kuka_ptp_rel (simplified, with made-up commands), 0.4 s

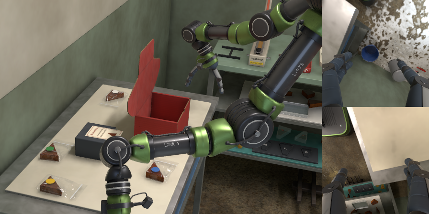R joints 18 39 38 -13 -115 -20, 574 -405 961, 0 0 -100, 100 0 0, 126, tips 0 -75 146, 12 74 147, -12 74 147. L joints 38 22 64 -39 -87 -89, 449 592 947, 0 -1 -100, -60 80 -1, 104, tips 0 61 145, 12 -60 147, -12 -60 147. Torso joints 820. Base. Camera -14 1508 1849, 34 -83 -45, -91 -40 6

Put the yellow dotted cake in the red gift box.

R: PTP_REL {A1 0.03, A2 -0.11, A3 0.22, A4 -0.01, A5 -0.08, A6 -0.06}
L: PTP_REL {A1 0.01, A2 -0.09, A3 0.18, A4 0.01, A5 -0.04, A6 -0.05}
L: GRIP(103.6)
SET_base({forward 35.1, left 46.8, turn_left -13.16})
